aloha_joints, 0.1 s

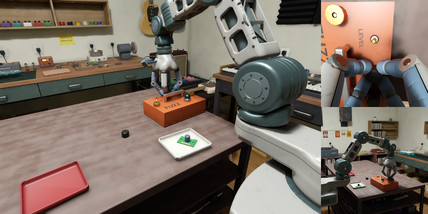R joints 4 -3 28 87 1 69 41, 636 -25 961, -7 0 -100, 72 -69 -5, 20, tips 0 -19 156, 18 0 157, 0 19 157, -21 0 157. Torso joints 583. Base. Camera 29 404 1222, 77 -50 -41, -55 -83 -3
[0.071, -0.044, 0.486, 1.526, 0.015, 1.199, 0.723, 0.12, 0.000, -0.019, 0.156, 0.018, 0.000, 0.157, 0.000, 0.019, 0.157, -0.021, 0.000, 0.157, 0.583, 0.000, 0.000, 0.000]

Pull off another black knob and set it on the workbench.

[0.072, -0.043, 0.476, 1.528, 0.014, 1.207, 0.723, 0.03, 0.000, -0.005, 0.149, -0.003, 0.000, 0.144, 0.000, -0.003, 0.144, 0.002, 0.000, 0.144, 0.584, 0.000, 0.000, 0.000]
